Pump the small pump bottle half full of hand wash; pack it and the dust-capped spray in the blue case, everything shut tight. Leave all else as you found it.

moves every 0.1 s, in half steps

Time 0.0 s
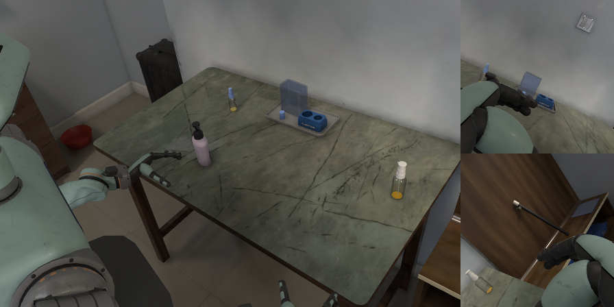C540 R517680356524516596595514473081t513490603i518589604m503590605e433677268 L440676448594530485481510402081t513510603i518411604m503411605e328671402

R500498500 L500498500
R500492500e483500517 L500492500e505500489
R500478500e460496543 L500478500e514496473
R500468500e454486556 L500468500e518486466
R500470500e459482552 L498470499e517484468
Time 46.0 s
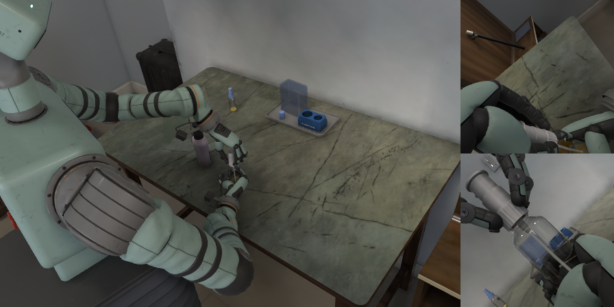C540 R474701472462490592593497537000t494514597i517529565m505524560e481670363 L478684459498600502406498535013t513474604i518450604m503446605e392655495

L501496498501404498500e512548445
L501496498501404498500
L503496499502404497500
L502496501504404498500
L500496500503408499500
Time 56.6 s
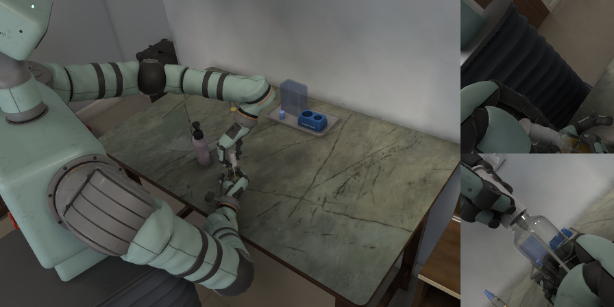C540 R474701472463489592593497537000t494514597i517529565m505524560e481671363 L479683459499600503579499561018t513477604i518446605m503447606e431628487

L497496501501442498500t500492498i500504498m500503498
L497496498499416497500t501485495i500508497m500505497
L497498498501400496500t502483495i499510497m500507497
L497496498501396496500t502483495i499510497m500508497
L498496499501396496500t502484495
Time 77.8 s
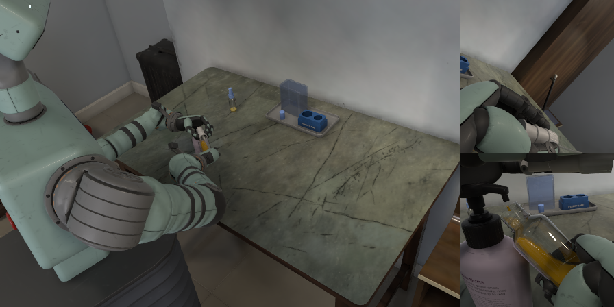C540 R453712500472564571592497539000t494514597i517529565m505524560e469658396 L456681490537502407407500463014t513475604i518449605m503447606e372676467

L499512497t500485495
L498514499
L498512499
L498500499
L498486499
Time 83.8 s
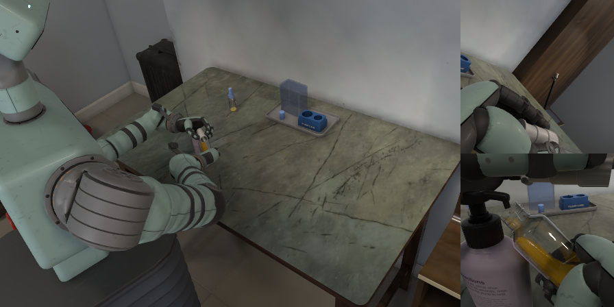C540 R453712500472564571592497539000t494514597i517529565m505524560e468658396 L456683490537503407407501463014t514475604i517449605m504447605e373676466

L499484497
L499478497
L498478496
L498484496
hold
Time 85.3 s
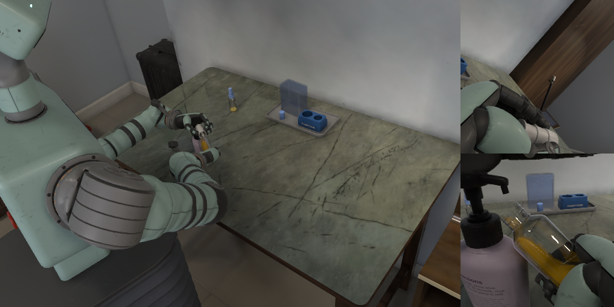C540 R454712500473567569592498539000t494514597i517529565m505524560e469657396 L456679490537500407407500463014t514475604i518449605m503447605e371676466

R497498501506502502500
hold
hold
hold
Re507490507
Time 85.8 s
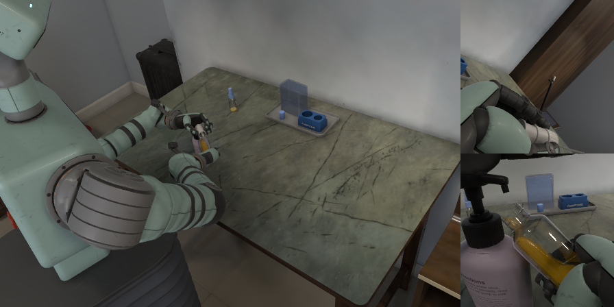C540 R453712500473565571592497538000t494514597i517529565m505524560e468658396 L456679490537500407407500463014t514475604i518449605m503447605e371676466

Re515478517
R501496498e517470524
Re515468525
R501494498501502498500
R503490499503506492500
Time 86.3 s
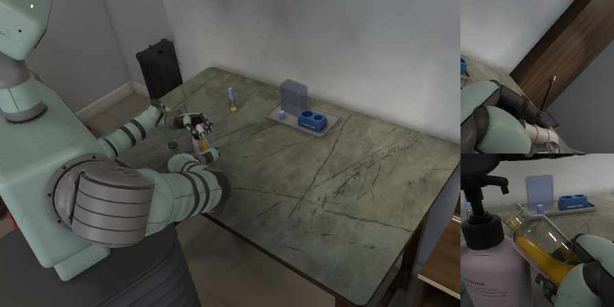C540 R454711501473564572593497537000t494514597i517529565m505524560e472652401 L456679490537500407407500463014t514475604i518449605m503447605e371676467

R504490498504512488500
R506488499505516486500
R507490500506516487500
R506494499505514489500
R504496498503508492500e476506500
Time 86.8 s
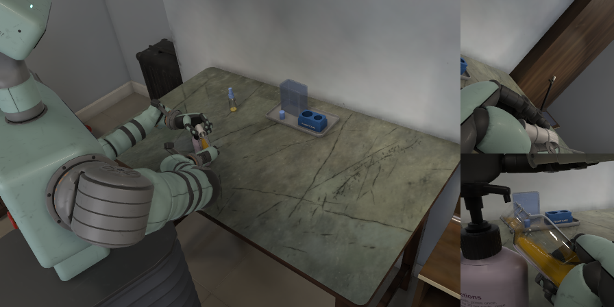C540 R456710501489563577595486526000t494514597i517529565m505524560e465652403 L456679490537500407407500463014t514475604i518449605m503447605e371676467

hold
hold
hold
hold
hold
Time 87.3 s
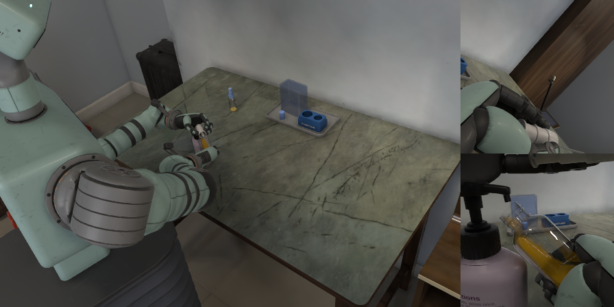C540 R456710501492563577596483524000t494514597i517529565m505524560e464653403 L456679490537500407407500463014t514475604i518449605m503447605e371676466

hold
hold
hold
R499496497
hold
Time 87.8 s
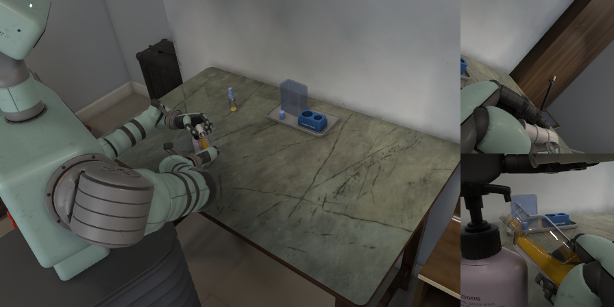C540 R456710501492563577596483524000t494514597i517529565m505524560e464653403 L456679490537500407407500463014t514475604i518449605m503447605e371676466

R498496496499498502500
R495498497497492508500e514510487
R493500495495486514500
R495500494495484514500
R493500495496484512500
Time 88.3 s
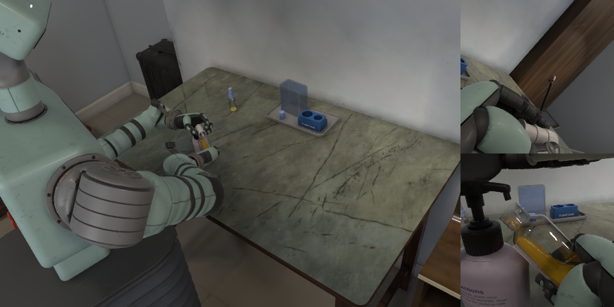C540 R454710501480564574594492533000t494514597i517529565m505524560e469654400 L456679490537500407407500463014t514475604i518449605m503447605e371676467

R495500497496488509500
R498498496497494508500
hold
R499496497500498500500
hold
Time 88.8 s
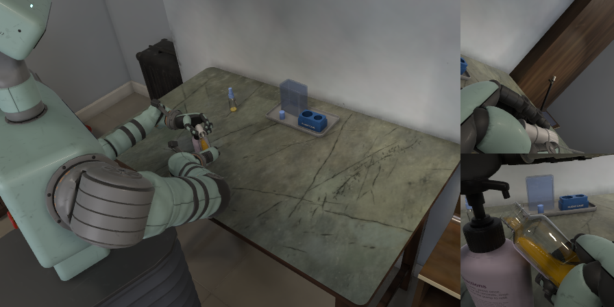C540 R453711501472564571592498538000t494514597i517529565m505524560e471654399 L456679490537500407407500463014t514475604i518449605m503447605e371676467

hold
hold
hold
hold
hold
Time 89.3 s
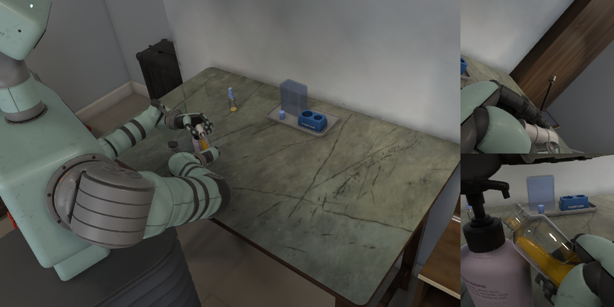C540 R453711501472565571592497539000t494514597i517529565m505524560e471654399 L456679490537500407407500463014t514475604i518449605m503447605e371676467

hold
hold
hold
hold
hold
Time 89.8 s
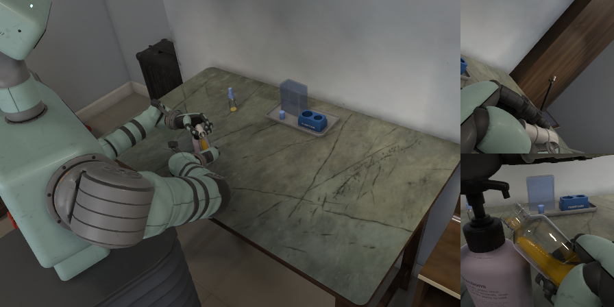C540 R453711501472565571592497539000t494514597i517529565m505524560e471654399 L456679490537500407407500463014t514475604i518449605m503447605e371676467

hold
hold
hold
hold
hold
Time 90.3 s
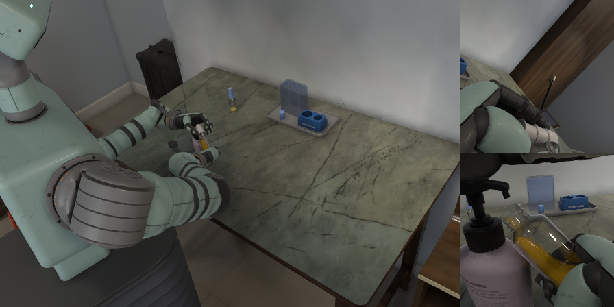C540 R453711501472565571592497539000t494514597i517529565m505524560e471654399 L456679490537500407407500463014t514475604i518449605m503447605e371676467

hold
hold
hold
hold
hold
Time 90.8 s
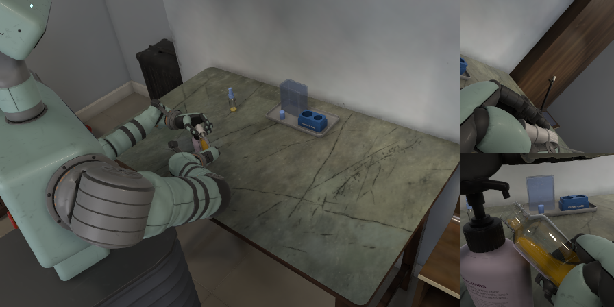C540 R453711501472565571592497539000t494514597i517529565m505524560e471654399 L456679490537500407407500463014t514475604i518449605m503447605e371676467

hold
hold
hold
hold
hold
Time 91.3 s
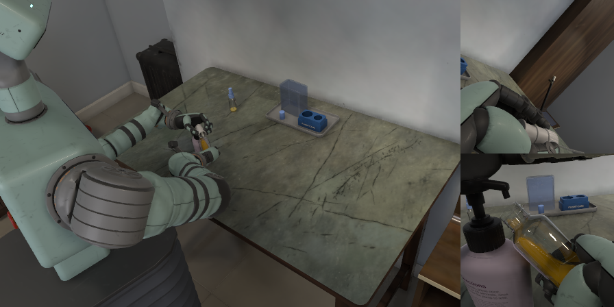C540 R453711501472565571592497539000t494514597i517529565m505524560e471654399 L456679490537500407407500463014t514475604i518449605m503447605e371676467

hold
hold
hold
hold
hold
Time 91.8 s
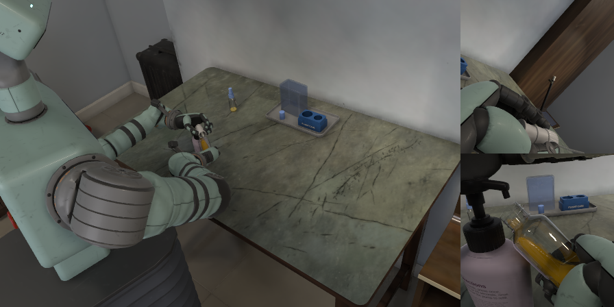C540 R453711501472565571592497539000t494514597i517529565m505524560e471654399 L456679490537500407407500463014t514475604i518449605m503447605e371676467

hold
hold
hold
R499500497 L499504497
R499504494 L499512497
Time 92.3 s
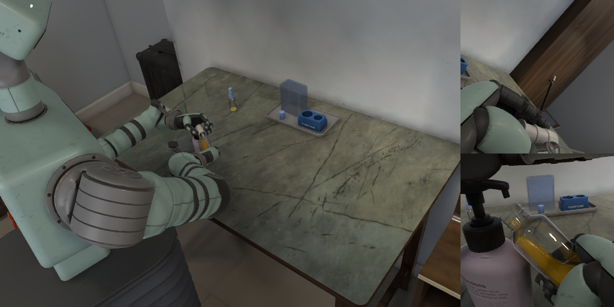C540 R453711501472565571592497538000t494514597i517529565m505524560e471654399 L456679490537500407407500463014t514475604i518449605m503447605e371676466

L499512497
L499512497t501488496i499506498m501507497
L500512500t501486496i499508498
L500512500t501484495i499509497m501508497
L499512497
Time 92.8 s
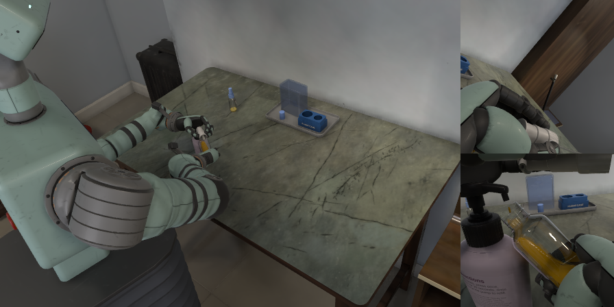C540 R453712500472564571592497539000t494514597i517529565m505524560e471655399 L456681490537502407407500463014t514475604i517449605m504447605e372676467

L499512497
L498514499t501485495
L498514499
hold
hold
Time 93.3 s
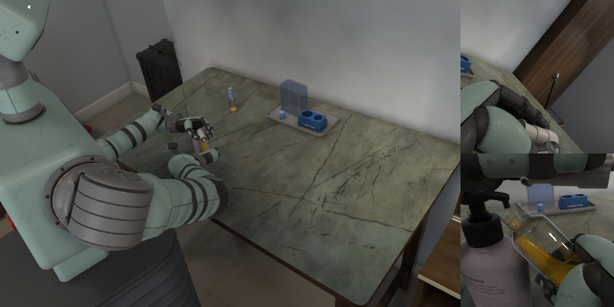C540 R453712500472564571592497539000t494514597i517529565m505524560e471655399 L456683490537504407407501463014t514475604i517449605m504447605e372676467

hold
hold
R502498501
R503498502
hold
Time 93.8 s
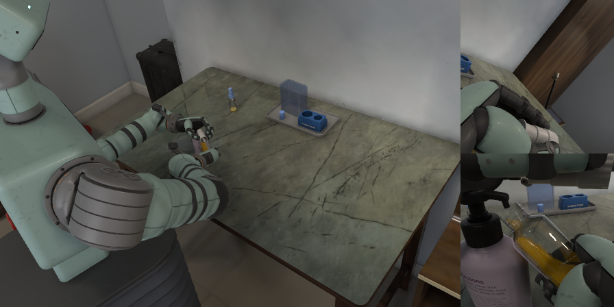C540 R453712500472564571592497539000t494514597i517529565m505524560e471655399 L456683490537504407407501463014t514475604i517449605m504447605e372676467

hold
hold
hold
hold
hold
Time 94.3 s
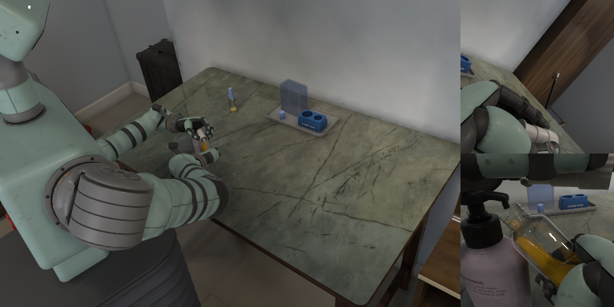C540 R454712500472564571592497539000t494514597i517529565m505524560e471655399 L456683490537504407407501463014t514475604i517449605m504447605e372676467

hold
L498496499
L498484499
L498476499
R498496499 L499476497
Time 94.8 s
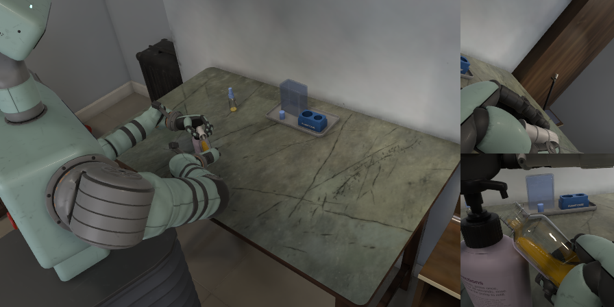C540 R454712501472565571592497539000t494514597i517529565m505524560e471655399 L456681490537503407407500463014t514475604i517449605m504447605e371676467

R495492497497504505500 L499482497
R493490493495508511500
R491490492494510513500 L498494496t500490497i500505498m500505498
R490492493494510513500
R487490494494510513500
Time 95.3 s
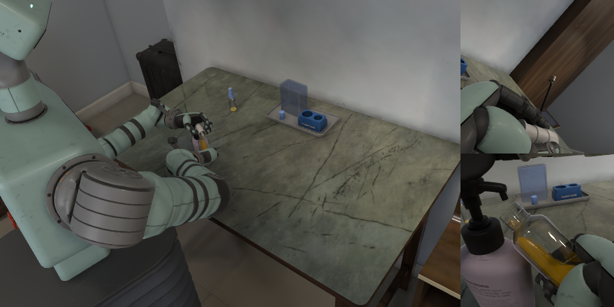C540 R452711500471565570594507532000t494514597i517529565m505524560e471654399 L456678490537500407407500463014t514475604i517449605m504447605e371676467

R488490492495512514500
R489490495495512514500
R489490495495510514500
R488492496497510515500
R488494496497512515500
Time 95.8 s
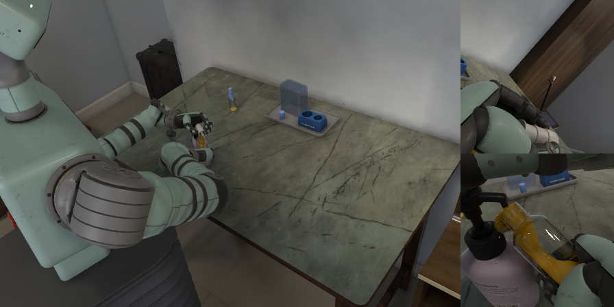C540 R449709499470564570595522521000t494514597i517529565m505524560e470654400 L456678490537500407407500463014t514475604i517449604m503447605e371676467

R488494499498512513500
R488494499500512514500
R488496499500512514500
R488494499503512514500
R490494500503510514500
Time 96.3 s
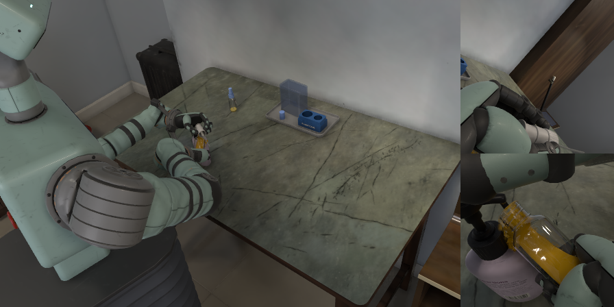C540 R446708499469561573593534511000t494514597i517529565m505524560e466655400 L456678490537500407407500463014t514475604i517449604m503447605e371676467

R490494500503510514500e493494507
R493494500
R497496498501502503500
R499496497
hold
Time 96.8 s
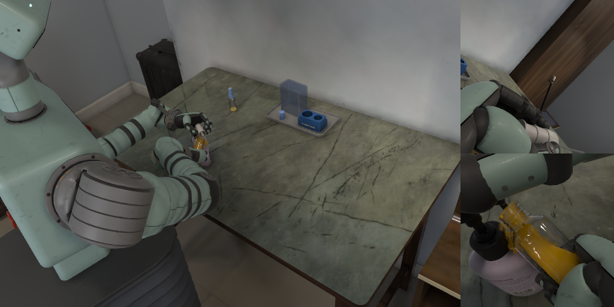C540 R444708500469558576591541506000t494514597i517529565m505524560e466654401 L456678490537500407407500463014t514475604i517449604m503447605e371676467

hold
hold
R498496496
R499496494
hold
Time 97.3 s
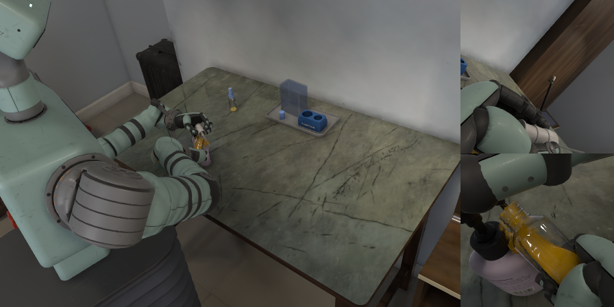C540 R444707500469558576591541506000t494514597i517529565m505524560e466654401 L456678490537500407407500463014t514475604i517449604m503447605e371676467

hold
R499496497
hold
hold
hold
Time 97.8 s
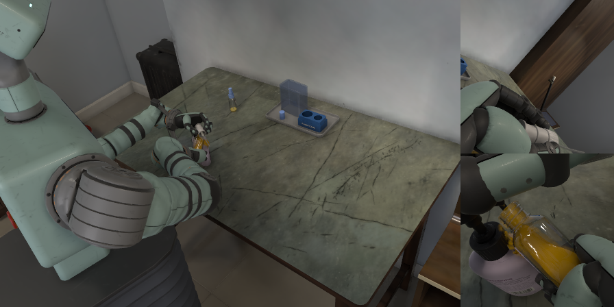C540 R444707500469558576591541506000t494514597i517529565m505524560e466654401 L456678490537500407407500463014t514475604i517449604m503447605e371676467

hold
hold
hold
hold
R505498496499496494500
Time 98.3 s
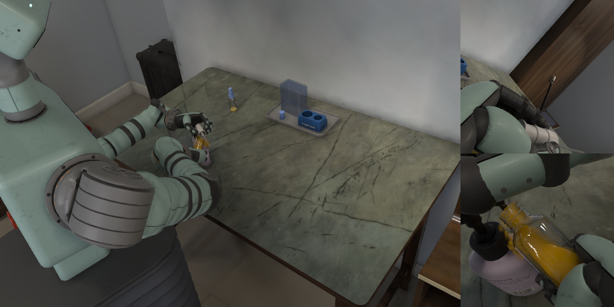C540 R444707500469558576591541506000t494514597i517529565m505524560e466654401 L456678490537500407407500463014t514475604i517449604m503447605e371676467

R509500494497490486500
R512500494499488484500
R512498494500488486500
R511498495500488486500
R509498497500488486500
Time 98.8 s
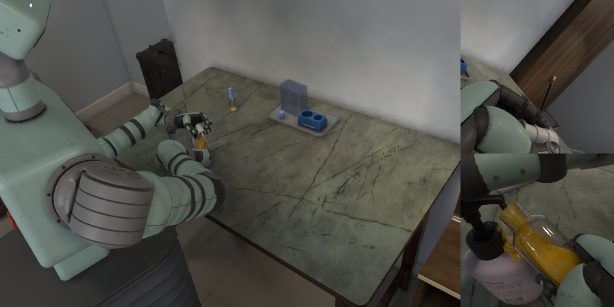C540 R447708499469562572594530514000t494514597i517529565m505524560e469654400 L456678490537500407407500463014t514475604i517449604m503447605e371676467

R511500498500488486500
R512500496503490485500
R511500498503490485500
R510502500505488486500
R510502500505488486500
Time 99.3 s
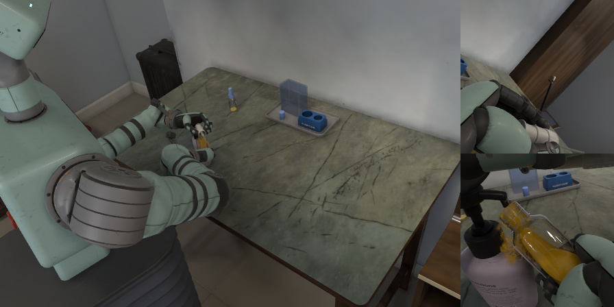C540 R450709499471565570595515526000t494514597i517529565m505524560e471654399 L456678490537500407407500463014t514475604i517449604m503447605e371676467

R510502500505490486500
R510502502506490487500
R510504502506488487500
R510504502506488487500
R509502501507490490500
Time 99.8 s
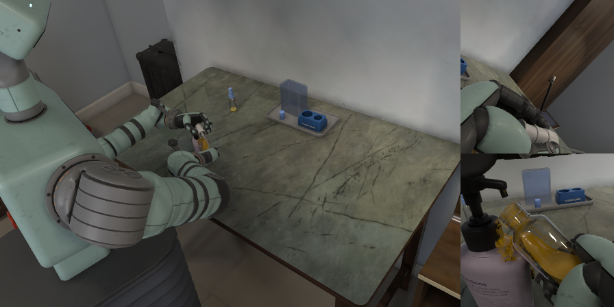C540 R453711500471565570593501537000t494514597i517529565m505524560e471654399 L456678490537500407407500463014t514475604i517449604m503447605e371676467

R506500499505494493500
L499498497
R498496496499502502500 L499506497
R495496497497504505500 L499514497
R493496495497502505500 L499514497
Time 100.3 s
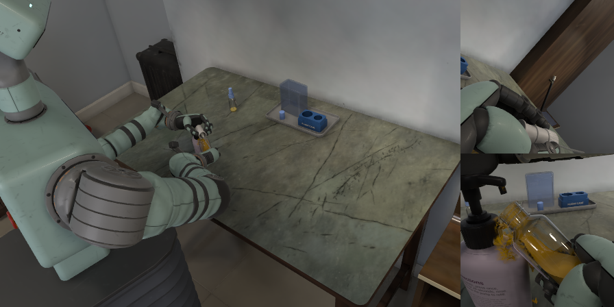C540 R453712500471565570592500538000t494514597i517529565m505524560e471654398 L456680490537500407407500463014t514475604i517449604m503447605e371676467

R496496495497502505500 L499512497t500488496i500506498m500506498
R498496496495504507500e507494505 L501512498t501486496i500507498m500507498
R497496498497502505500 L501512498t501484495i499509497m501507497
R497498498497502505500 L499512497m501508497
R497496498497502505500 L499512497
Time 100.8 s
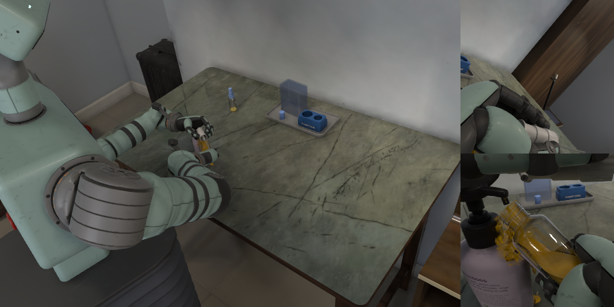C540 R452712499469566569593506536000t494514597i517529565m505524560e472654399 L456682490537503407407500463014t514474604i517449605m504447606e372676467

R497496498498502503500 L499512497
R499496497498502503500 L499512497
R499498497498502503500 L499500497
R498498499 L499484497e503500495
R498496499499500502500 L499478497e502500497
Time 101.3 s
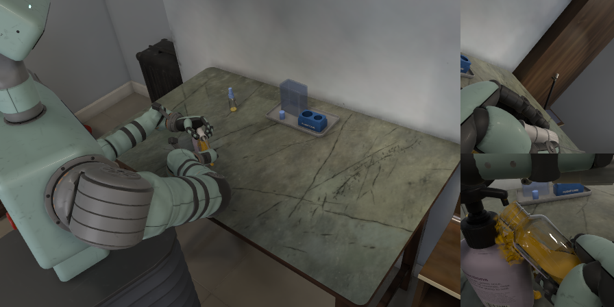C540 R451712499469566568593509534000t494514597i517529565m505524560e472653399 L456681490537503407407500463014t514474604i517449604m504447606e372676467

L499478497
L498492496
L498508496
L499512497t500490497i500505498m500505498
L499512497t500488497i500506498m500506498
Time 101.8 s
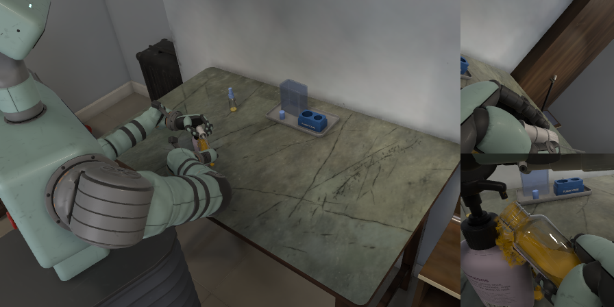C540 R451711499468566568593510534000t494514597i517529565m505524560e472653399 L456680490537501407407500463014t514474604i517449604m504447606e372676467

R501498498501500498500 L499512497t500487496i500508498
R503498499 L499512497t500485495i500509497m500507497
R502498501502498497500 L499512497
R502498501502498497500 L499512497
R504498501502498497500 L499514497m501507497
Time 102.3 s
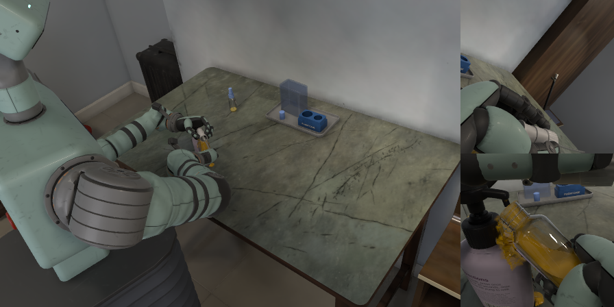C540 R452711499469566568593507535000t494514597i517529565m505524560e472653399 L456682490537503407407501463013t514474604i518449604m503447605e372676467

R504498501503498495500
R504498501503498495500 L499498497
R503498502503498495500 L499484497
R504496501503498495500 L499478497
R503496499503498495500 L498478496
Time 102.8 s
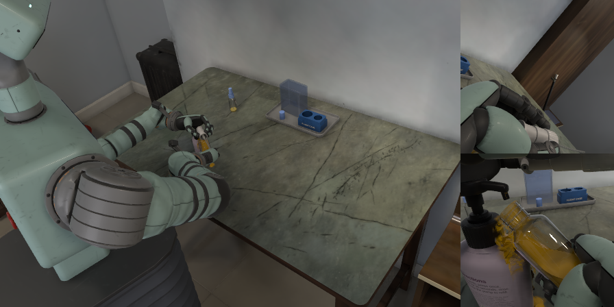C540 R453712500470566569593502537000t494514597i517529565m505524560e472654399 L456681490537502407407500463013t514474604i518449604m503447605e371676467

R503496499505498493500 L498484496
R503496499505498493500
Lt500490497i499505498m501505498
hold
hold
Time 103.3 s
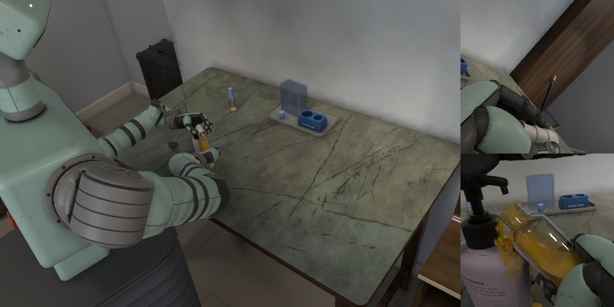C540 R453712500472565571592498539000t494514597i517529565m505524560e471654399 L456679490537500407407500463014t514475604i517449604m503447606e371676467

hold
hold
hold
hold
R507496483502498501500 L502466494504500501500
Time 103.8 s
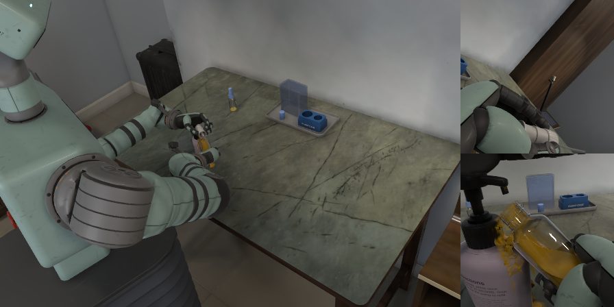C540 R453712500472565571592498539000t494514597i517529565m505524560e471654399 L456679490537500407407500463014t514475604i517449604m504447606e371676467

R512498469 L505438489510500502500e493498507
R514498466 L513438477526502508500t501489497e496496509
R517496465 L521446466540502513500t501487496i500507498m500506498e499494516
R524490468506500502500 L527450458550502515500t501485495i500508497m500507497e501492523
R537486472509500504500 L529454454554502518500t501484495i500509497e509488528
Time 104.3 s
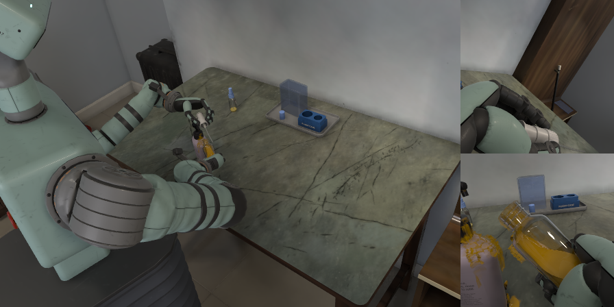C540 R458711492471563572592498539000t494514597i517529565m505524560e481656391 L461665483534530411406502465014t514474604i518449604m503447606e370675470

R553480476517500507500 L529460452554502518500e516484533
R566474478525498510500 L530464450555502516500t501485495e525480537
R570470473531500512500 L530470450555502519500e535478541
R568470469534500514500 L528476449555502519500e546474542
R551476465536500515500e512522440 L528482449555502519500e556470539
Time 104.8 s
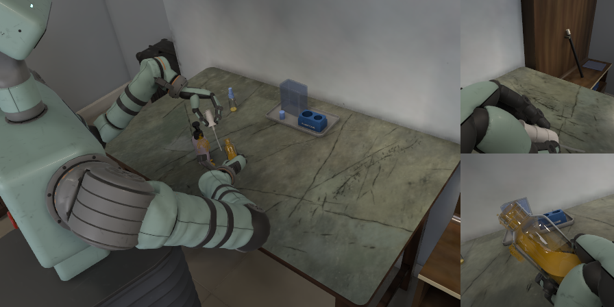C540 R475704486466542584592498539000t494514597i517529565m505524560e491659377 L469658471523576439405503468013t514474604i518449604m503447605e377669481

R535480461537500513500e498526443 L529486447555502519500e567466537
R516486455537500513500e488530448 L529492447555504519500e577464529
R498492450536500515500e484528457 L528498449552504519500e584464519
R481498450534500514500 L525500454546502517500e579468506
R471502453533500513500 L519504462540502513500
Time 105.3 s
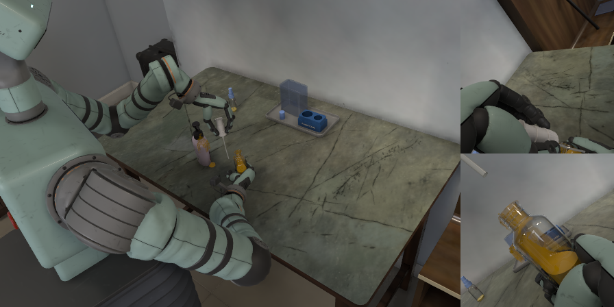C540 R479701474462508592593497538000t494514597i517529565m505524560e489665363 L476658459506598484404501471013t515474604i518449604m503447605e398660487

R470502462525500510500 L515504471529502511500
R474500475517500507500 L508502481519500508500
R485498487 L502500490509500504500t500488496i499507498
Lt500490497i499505498m501505498
hold
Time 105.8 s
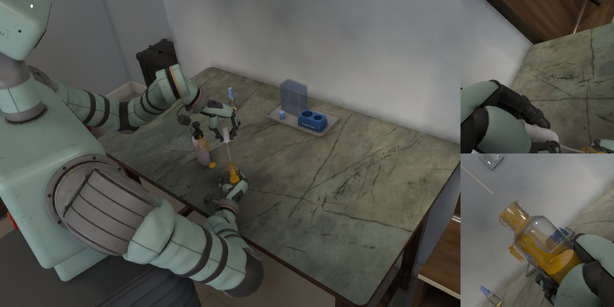C540 R474701468462493592593498537000t494514597i517529565m505524560e485668361 L478659455500600500404500471014t514474604i518449605m503447605e406657485

hold
hold
hold
R497498501 L497496501
hold
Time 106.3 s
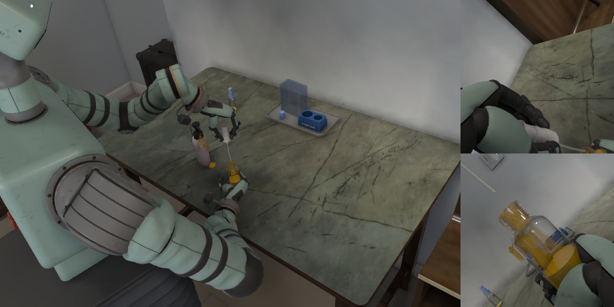C540 R474701468462493592593497537000t494514597i517529565m505524560e485668361 L478659456500600500404500471014t514474604i518448604m504447605e406657485

hold
hold
hold
hold
hold
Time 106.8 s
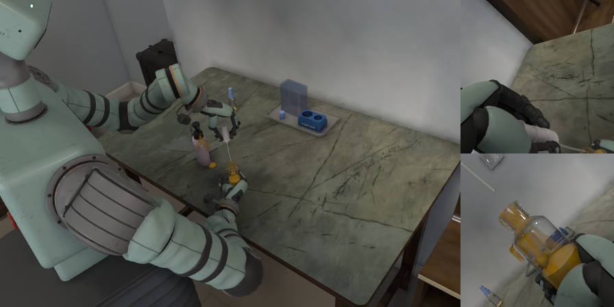C540 R474701468462493592593497538000t494514597i517529565m505524560e485668361 L478659456500600500404500472014t514474604i518448604m504447605e406657485

hold
hold
hold
hold
hold
